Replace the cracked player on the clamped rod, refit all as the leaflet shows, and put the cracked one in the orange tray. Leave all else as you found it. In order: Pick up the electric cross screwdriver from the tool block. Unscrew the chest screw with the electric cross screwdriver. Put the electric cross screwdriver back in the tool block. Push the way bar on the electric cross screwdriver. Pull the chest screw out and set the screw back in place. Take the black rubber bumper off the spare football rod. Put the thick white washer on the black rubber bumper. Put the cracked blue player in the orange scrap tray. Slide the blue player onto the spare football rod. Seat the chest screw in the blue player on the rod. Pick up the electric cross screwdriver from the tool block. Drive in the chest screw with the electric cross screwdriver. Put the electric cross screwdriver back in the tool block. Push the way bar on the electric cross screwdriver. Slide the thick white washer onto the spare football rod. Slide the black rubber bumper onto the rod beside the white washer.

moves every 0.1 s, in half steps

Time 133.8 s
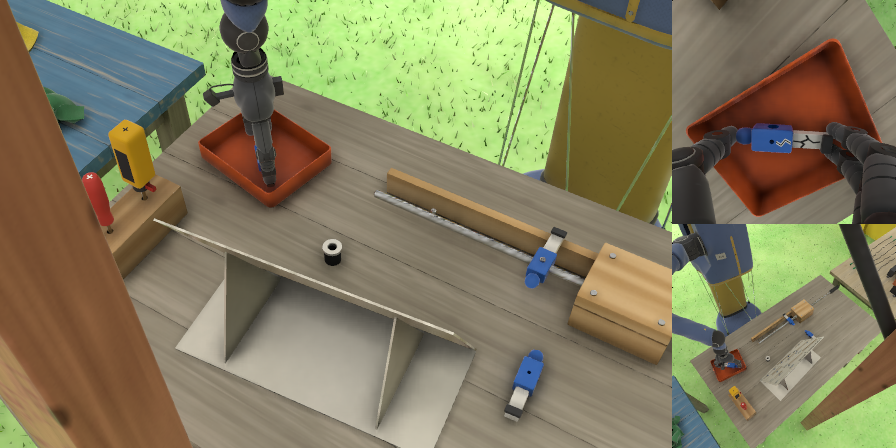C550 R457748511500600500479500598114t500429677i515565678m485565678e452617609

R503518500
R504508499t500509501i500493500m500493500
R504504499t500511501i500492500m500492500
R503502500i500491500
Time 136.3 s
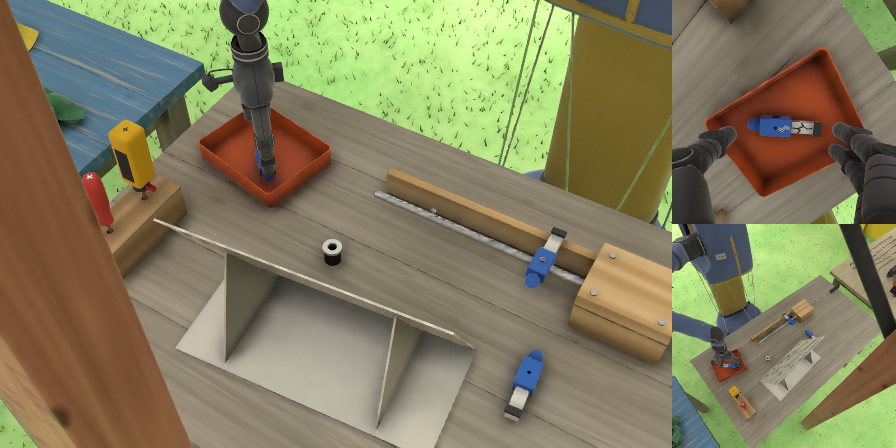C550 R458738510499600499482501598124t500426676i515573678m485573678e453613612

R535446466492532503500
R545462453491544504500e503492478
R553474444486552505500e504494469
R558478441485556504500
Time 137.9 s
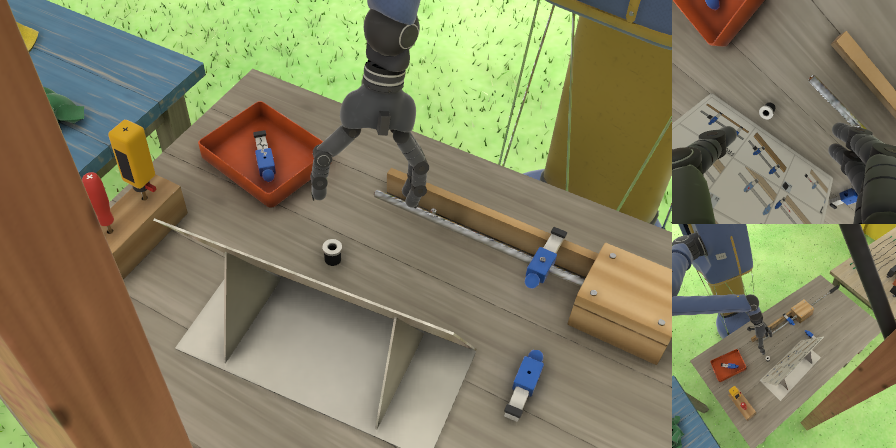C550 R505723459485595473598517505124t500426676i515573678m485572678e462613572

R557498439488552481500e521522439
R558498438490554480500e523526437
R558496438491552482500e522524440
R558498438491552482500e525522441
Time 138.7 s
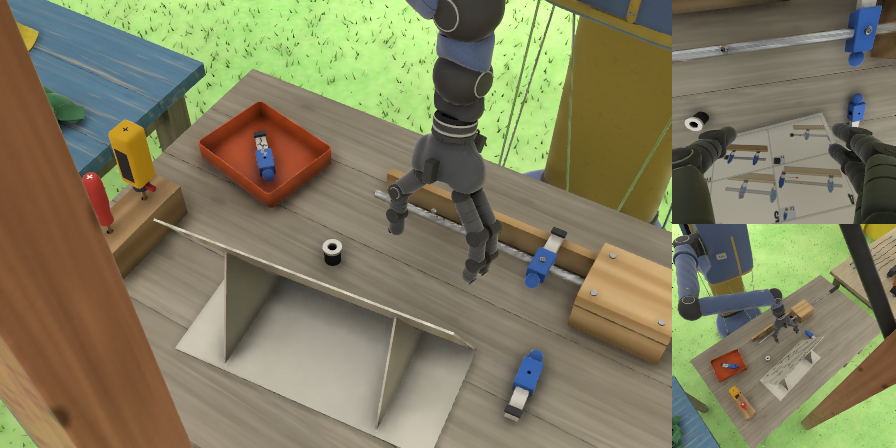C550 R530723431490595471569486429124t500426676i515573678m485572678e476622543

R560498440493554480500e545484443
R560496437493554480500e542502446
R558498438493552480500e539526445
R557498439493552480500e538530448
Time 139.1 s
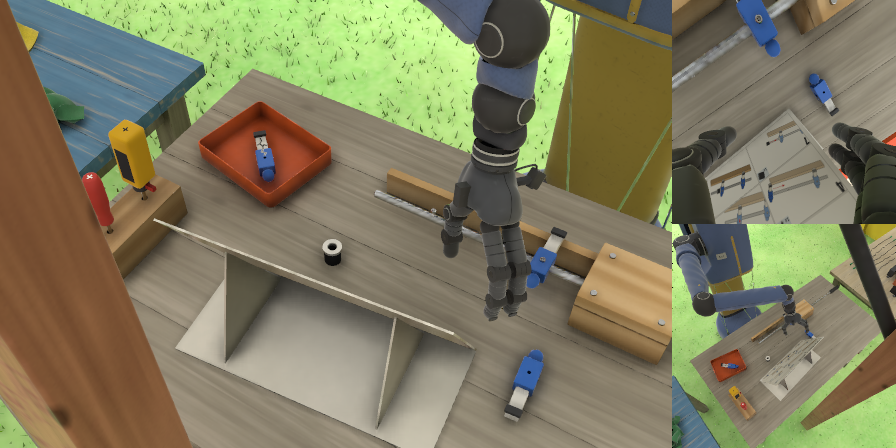C550 R543723417493595470532474409124t500426676i515573678m485572678e486621530

R557498439494552482500
R558496438495554481500
R561498438494554479500
R560498440493552480500
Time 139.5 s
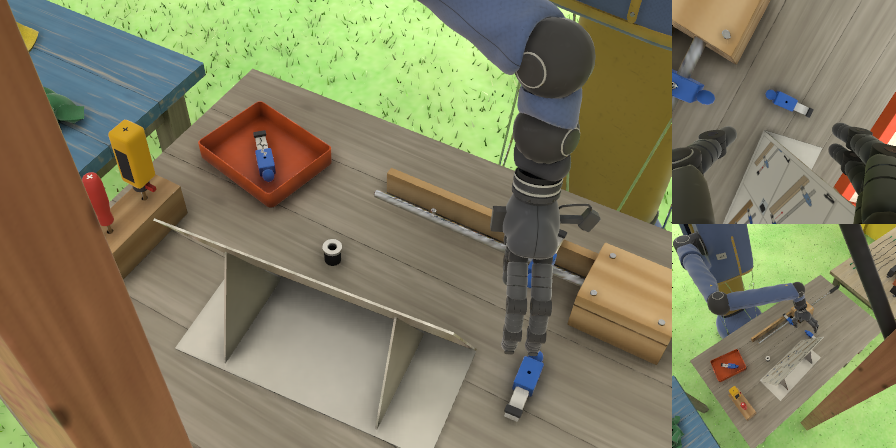C550 R556723403495595470488470406124t500426676i515573678m485572678e497628518

R555500440498550481500e558520448
R542514453516540485500e586492435
R527528467533526490500e610488424
R515538481536516495500e615496427
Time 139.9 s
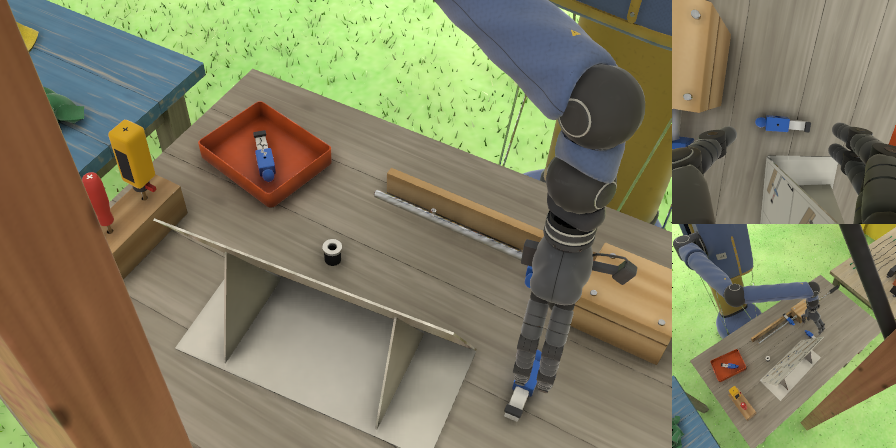C550 R563728394499599487460488409124t500426676i515573678m485572678e516628504

R507544492533508497500e610500439
R500536500520502497500e572502463
R500524500e532506483
R500514503e512502493
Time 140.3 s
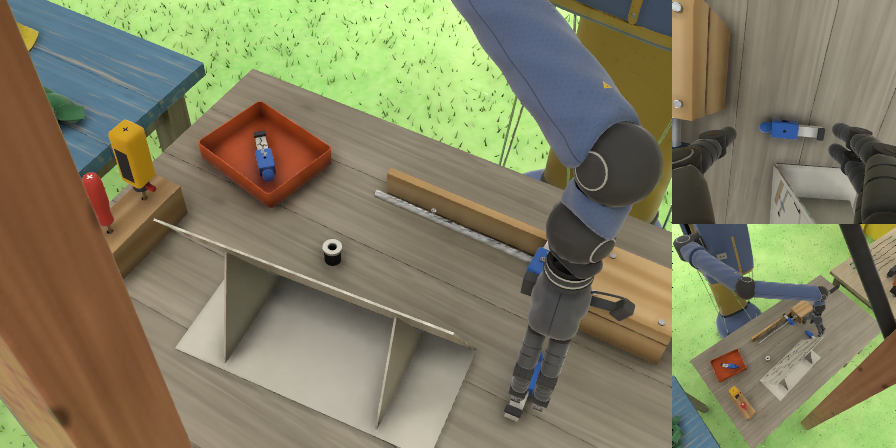C550 R564736394500600500458500409124t500426676i515573678m485572678e531628496

R501508504e509496496
R501502502e506498498
Re505506496
hold
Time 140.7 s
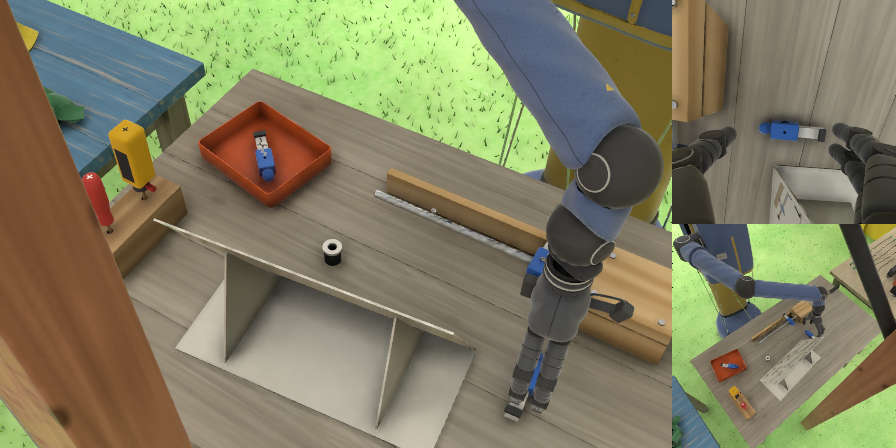C550 R564736394500600500458500409124t500426676i515573678m485572678e531627496

hold
hold
hold
R501498504
hold
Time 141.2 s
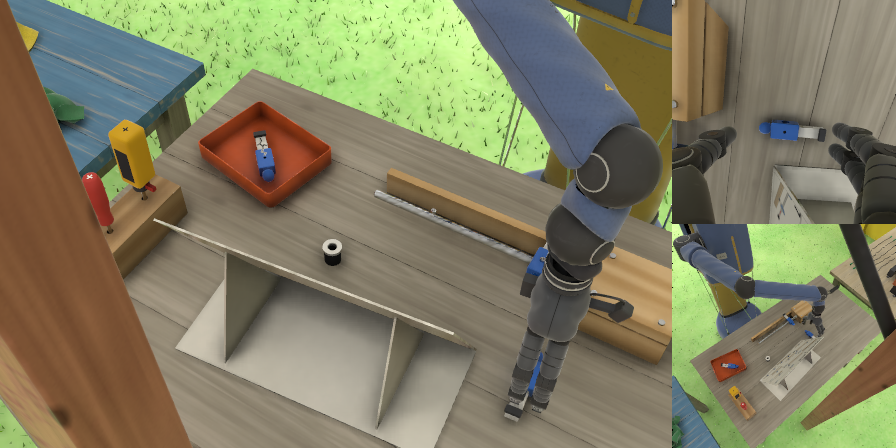C550 R563737394500600500458500409124t500426676i515573678m485572678e531627496

hold
hold
R496510501501502502500t500493500i500507500m500507500e512506493
R489526498e518502491
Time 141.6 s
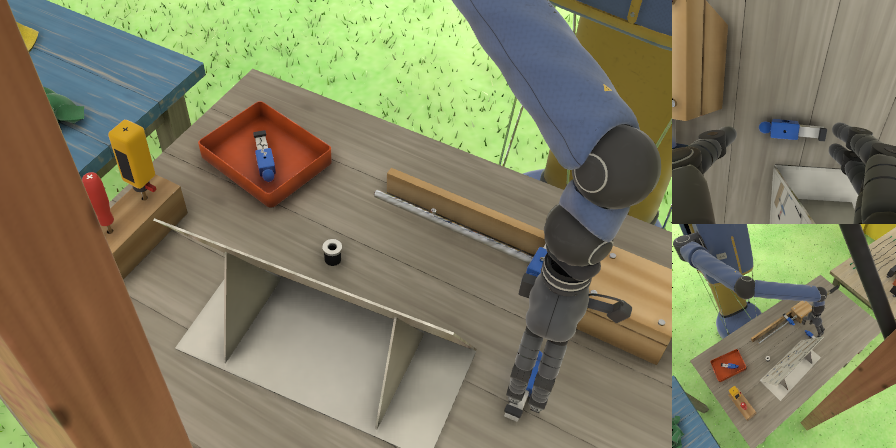C550 R563738394500600500457500410127t500424676i515574678m485574678e531627496

R485534494500504500500e516514491
R485536494500504500500
R489534496
R494532499500502500500
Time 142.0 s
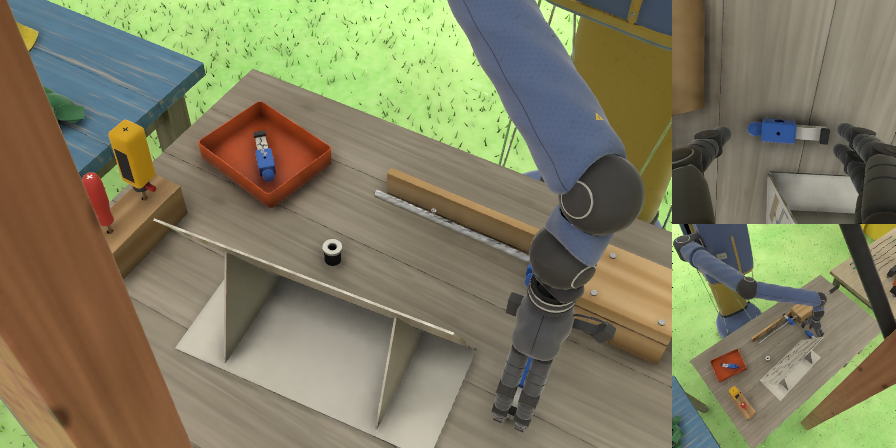C550 R560746393500600501455501410137t500419676i515579678m485579678e533630494

R498524501
R501518502
R501510502
R501506502
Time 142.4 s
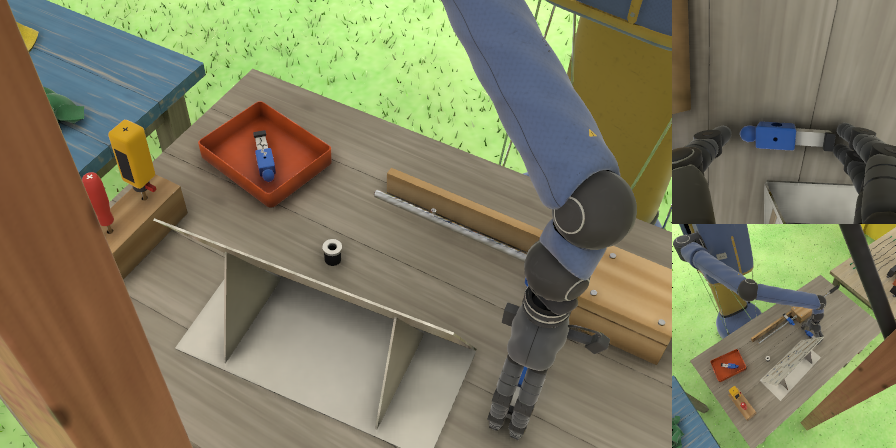C550 R559751392500600501455501411137t500419676i515579678m485579678e533634494

hold
hold
hold
Rt500506500i500495500m500496500
Rt500514500i500488500m500488500
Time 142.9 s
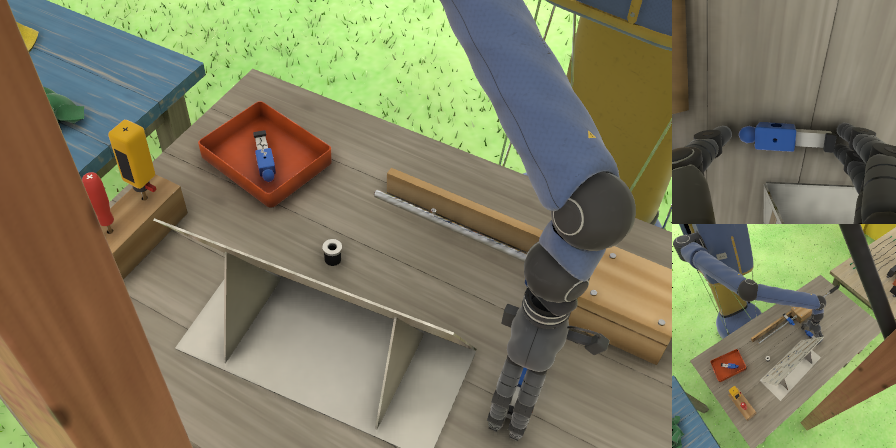C550 R559751392500600501455501411135t500420676i515578678m485578678e533634494

Rt500512500i500488500m500488500
Rt500508500i500494500m500490500
Rt500495500i500499500
Rt500498502i500494501m500497501
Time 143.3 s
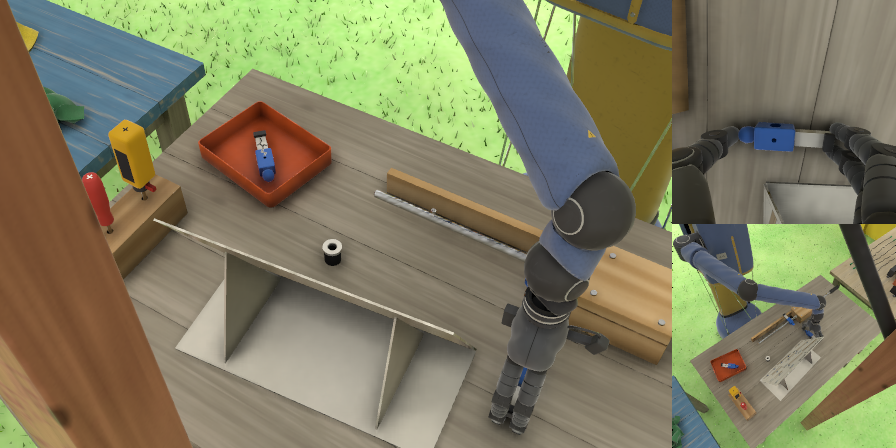C550 R559751392500600501455500411117t500429676i515570678m485567678e533634494

Rt500506502i500490501m500493501
Rt500518502i500483501m500484501
hold
Rt500517500i500483500m500486500
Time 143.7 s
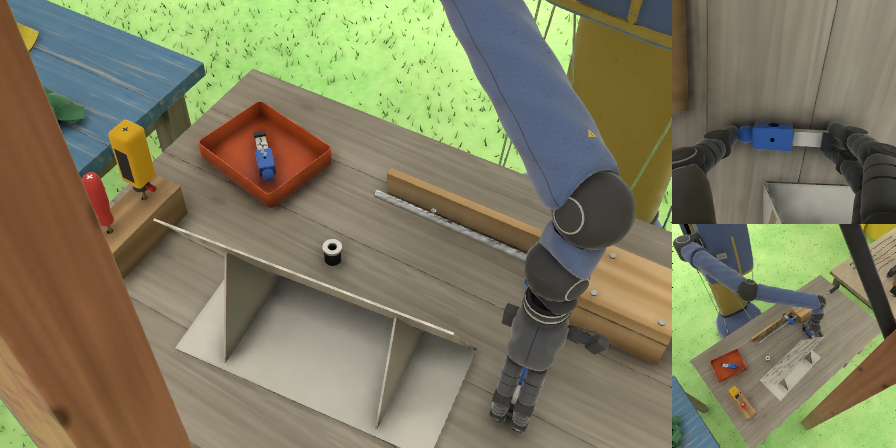C550 R559751392500600500455500411112t500430678i515566678m485563678e533634494

hold
hold
R502498503500500500500t500515501i500485501m500490501
Rt500513501i500487501m500492501
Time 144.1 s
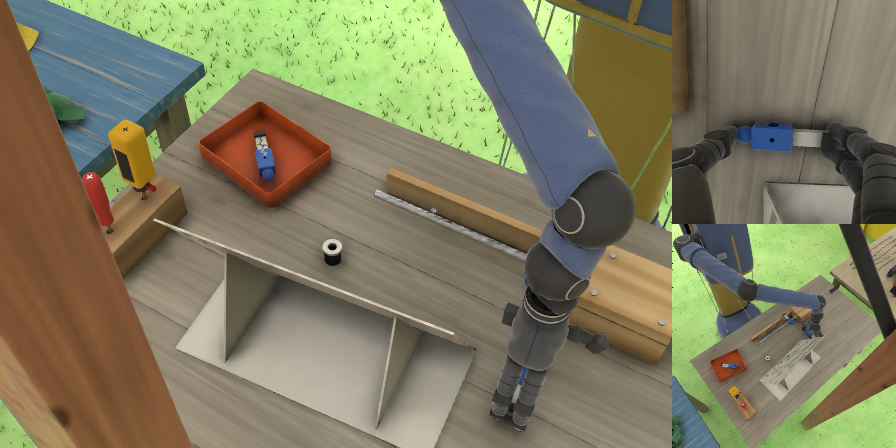C550 R559751392499600500455500411112t500429677i515566678m485563678e533634494

R501496502t500510501i500489501m500493501
R501480502t500509501i500490501m500494501
R501462502t500508501m500495500
R499448506500496500500e498472504
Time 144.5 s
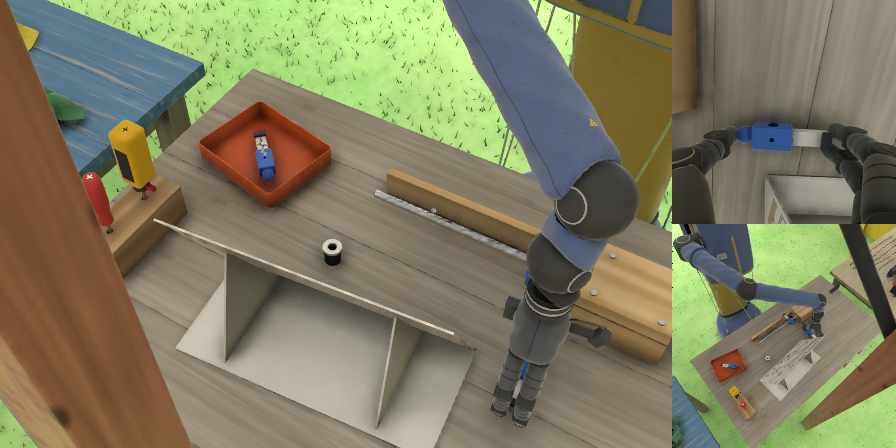C550 R559746392499600500455500411113t500429677i515566678m485563678e532632494

R497444512498490501500e490460510
R488446527494476502500i500491500
R476450544488458504500
R470452553485448507500
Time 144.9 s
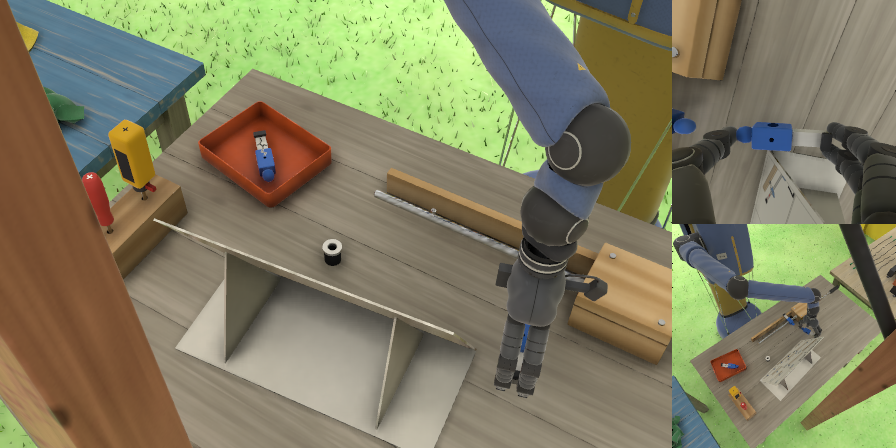C550 R555735399497600493478492403113t500428677i515565678m485563678e522620502

R468454557486446508500t500508501m500496500e423442564
R468458557487446510500i500492501e433440564
R470458556488446511500t500507501m500497500e440444563
R471462557491446512500e447448563
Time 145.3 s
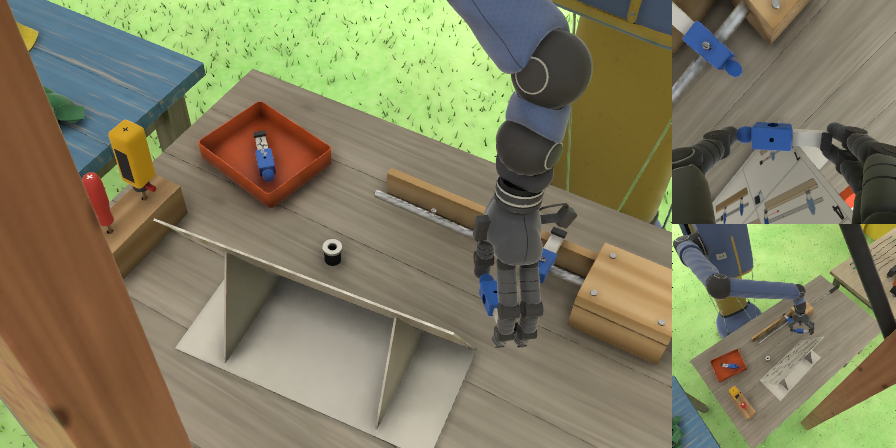C550 R547726411494598480521482404113t500428677i515566678m485563678e506605516

R468466557493446513500
R468470557494446515500t500508501
R466474561498446517500
R464480562501446517500e470458556
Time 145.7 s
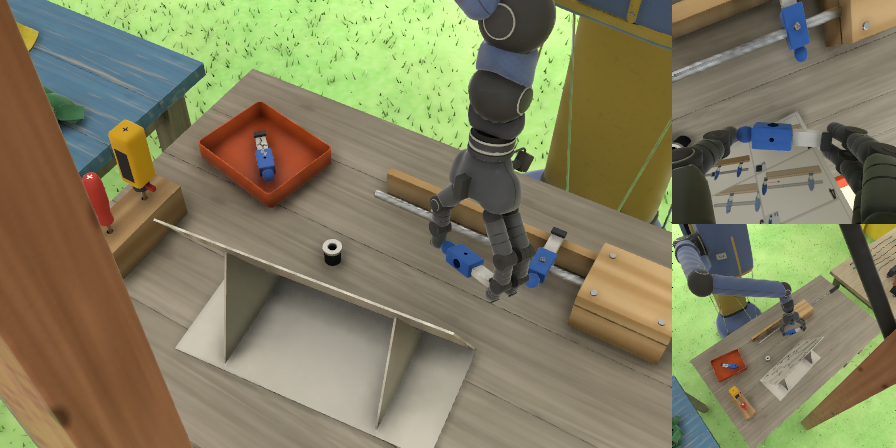C550 R539720424492596473561483422113t500428677i515566678m485563678e496594531

R466482561501446517500e472460556
R466488564503446518500t500509501m500496501e473468553
R463492564505446516500e474470552
R463494563506446518500e479470551
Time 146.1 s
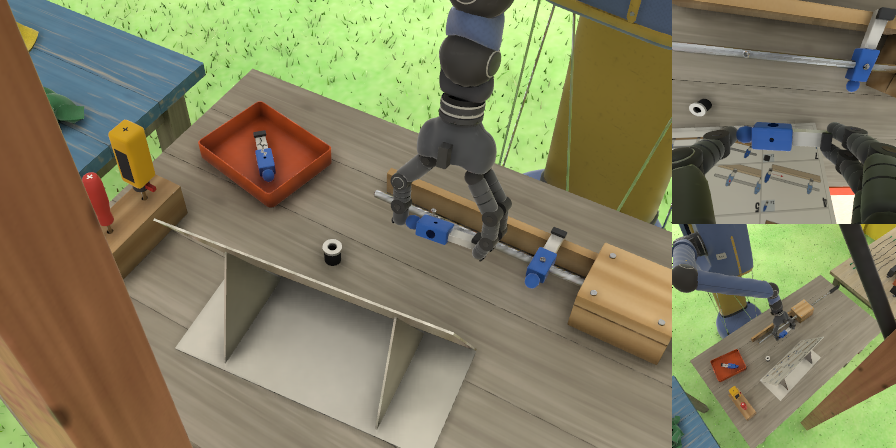C550 R530718438491595471589495455113t500429677i515566678m485563679e490585544

R463498566509446518500t500510501i500490501m500494500e480472550
R464500565509448516500t500511501i500489501e482478546
R463502564511448514500t500512501m500493500e481482545
R465508562513446513500t500511501m500494500e479492541
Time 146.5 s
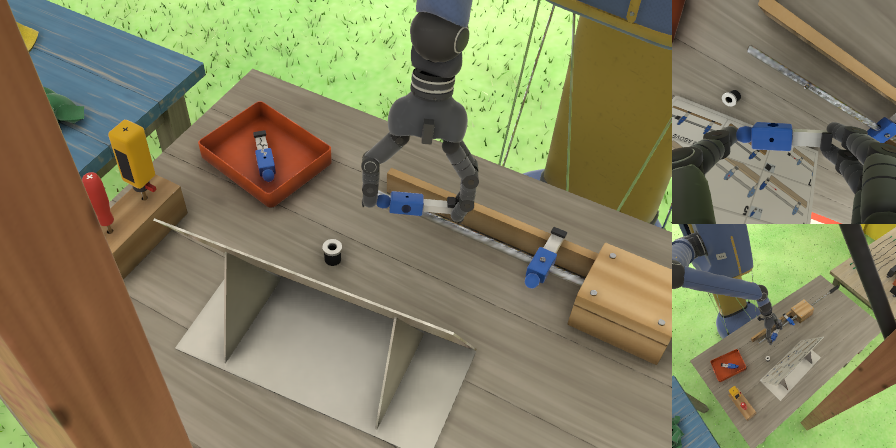C550 R521719453491596474600508495113t500429677i515566678m485562678e485579555

R463510561514446512500t500510501m500495500e461518548
R463514561517446509500e462526542
R464518558518446507500i500490500e465530537
R467520555519446505500t500509501i500491500e466534531
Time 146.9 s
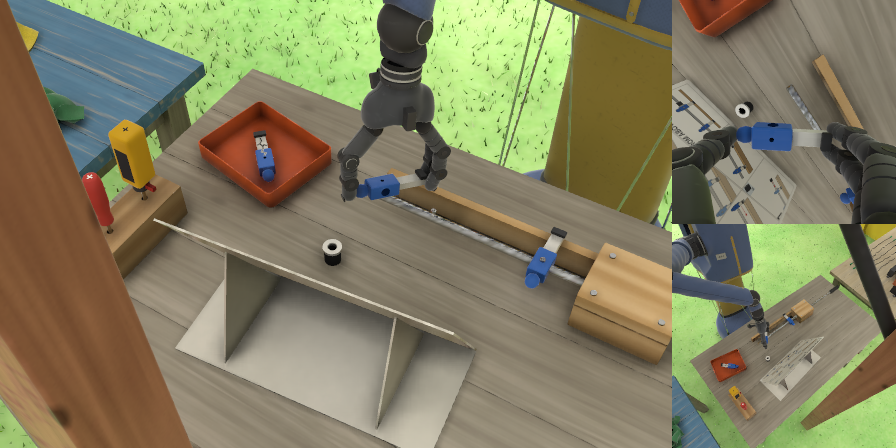C550 R512723466494598482592513538113t500429677i515566678m485563678e478582565

R467524555520448503500m500496500e463542528
R467526555520446500500e467544525
R467526553519446498500t500508501e468546524
R470526550518452497500i500492501e470548520
